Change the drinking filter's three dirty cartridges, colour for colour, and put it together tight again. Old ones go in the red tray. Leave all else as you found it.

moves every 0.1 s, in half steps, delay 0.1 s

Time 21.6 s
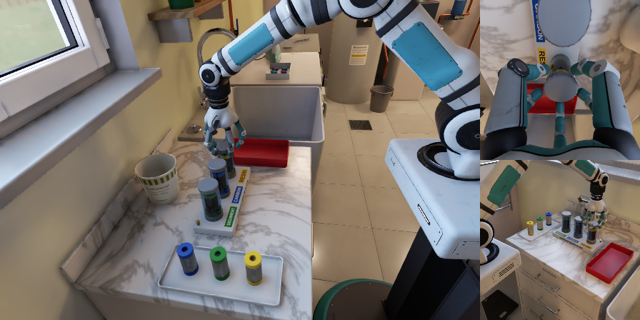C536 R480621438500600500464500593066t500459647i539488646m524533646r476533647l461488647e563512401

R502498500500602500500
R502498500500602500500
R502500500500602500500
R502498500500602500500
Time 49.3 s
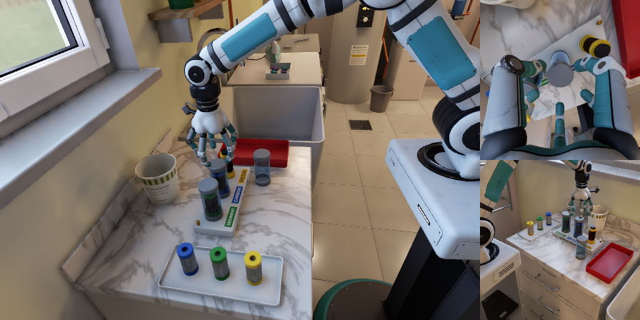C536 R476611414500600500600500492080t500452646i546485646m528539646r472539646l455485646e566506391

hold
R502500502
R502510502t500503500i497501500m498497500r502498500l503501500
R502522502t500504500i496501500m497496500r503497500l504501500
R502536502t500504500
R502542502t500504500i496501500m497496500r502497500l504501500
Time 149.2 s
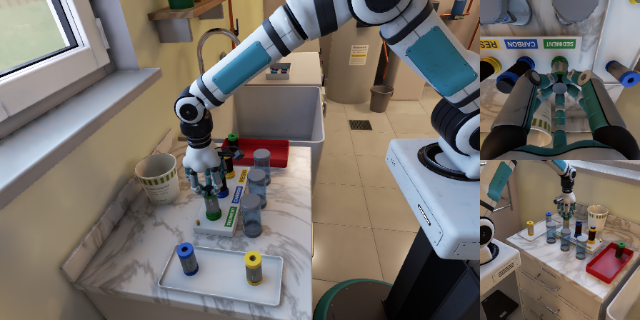C536 R471624391500600500409500459026t500480647i519493647m513516647r487518647l480493647e559511383

R502496502t500495500i505499500m503504500r497504500l496499500
R502490502t500494500i506498500m503505500r497504500l494498500
R502474500i505499500m502504500r498502499l496499500
R504462500t500498499i502500500m500501499r500500499l499500500
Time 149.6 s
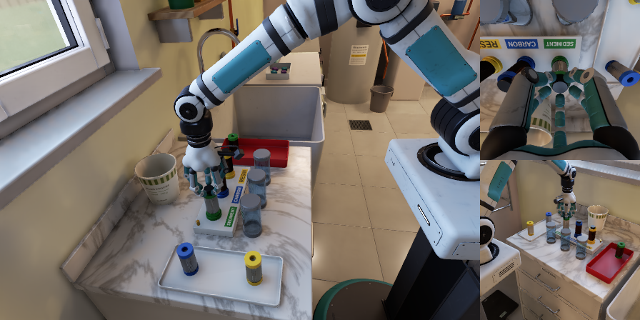C536 R471622391500600500409500459035t500475647i523492646m515520647r485521647l476492646e560510383

R504472502m499500500
Rt500501500i499500500r501499500
hold
hold
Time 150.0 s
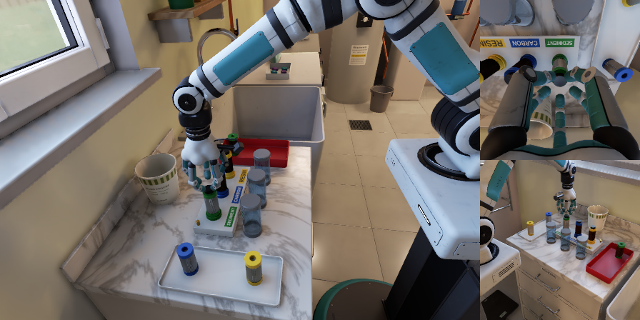C536 R471618391499600500409499459035t500475646i524492646m515521647r485521646l476492647e562509382

Rt500501500i499500500m499498500r501499500l501500500
R502500502500500498500t500504500i496501500m497495500r503496500l505501500
Rt500505500
Rt500505500i496502500m497495500r503496500l505502500
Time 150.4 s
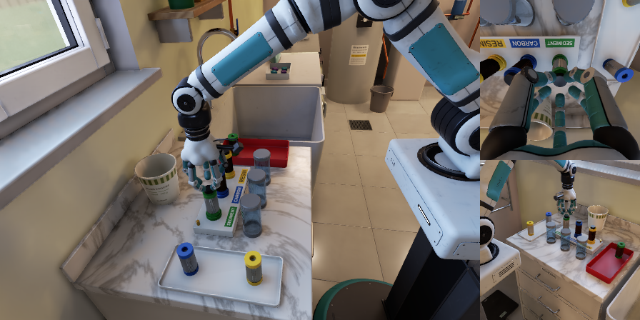C536 R471618391501600500409501459028t500478647i521493646m513517647r487518647l479493647e561509382

R504500500t500505500i496502500m496495499r503496500l505502500
Rt500505500i496502500m496495499r503496500l505502500
R502500502t500505500i495501500m496495500r503496500l505502500
R502500502t500505500i495501500m497496500r503496500l505502500
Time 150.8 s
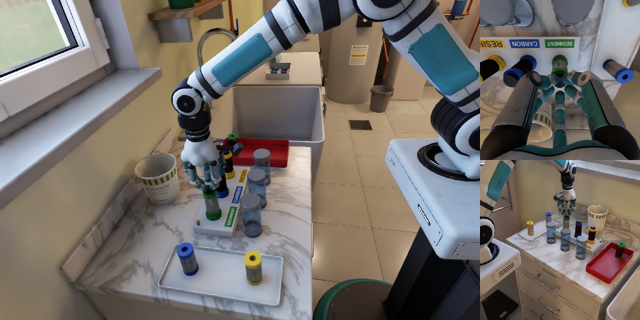C536 R471619391501600500409500459017t500483647i518495647m509513646r490514647l484495647e561509382

Rt500505500i495501500m497496500r503495500l505502500
Rt500505500i495502500m497495500r503495500l506502500
R502500502t500505500i495502500m497496500r503495500l506502500
R502502502t500506499i494502499m496494501r504495499l507502499
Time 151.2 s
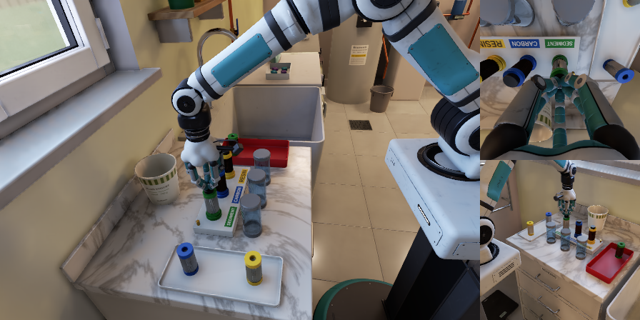C536 R471619391501600500409500459007t500489647i513496647m507509648r492510648l488496648e561509382

R502506502t500506499i493502499m495494501r505493501l509503501
R504510502t500506499i492503501r505493500
R504516502t500504498i491503500r506492498
R504524502t500508496i490503494m493490495r508489495l512504495
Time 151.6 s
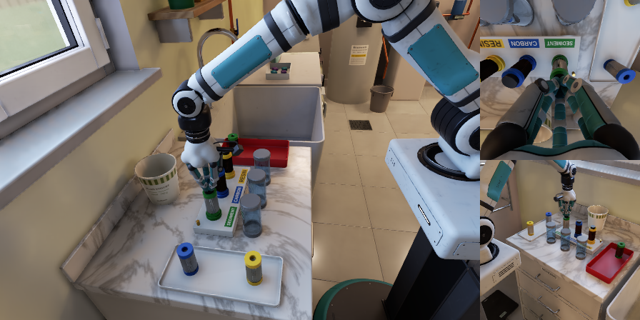C536 R470620391500600500409500459004t500490649i511496651m506507651r494509652l491497652e560510382

R504530502i490504492m492490495r508489495l512504495
R504536502
Ri490505493r508490495l510505495
R506536502t500508495m493493495
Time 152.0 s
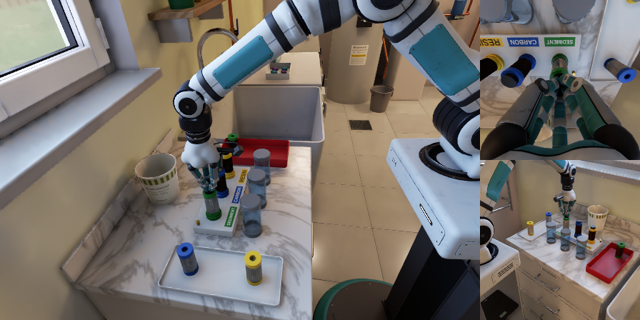C536 R470620391498600500409499459001t500490649i512494650m506504651r495507651l492496651e560510382

Rt500507495r508491494
Rm494493495r509491494l509506495
R506532500i490505494r509491494l508505496
R506522500t500507496i490506494m494494496r509491494
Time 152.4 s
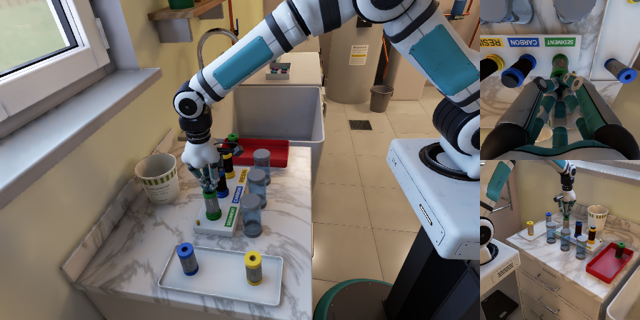C536 R470620391499600501409499459001t500489648i513493650m506503650r496507651l493497651e560510382

R506508500t500506496m495495496l507505496
R506498500i491507494
R506492500i492507494m496495497r509491493l506505495
R506490502t500506496l505505495
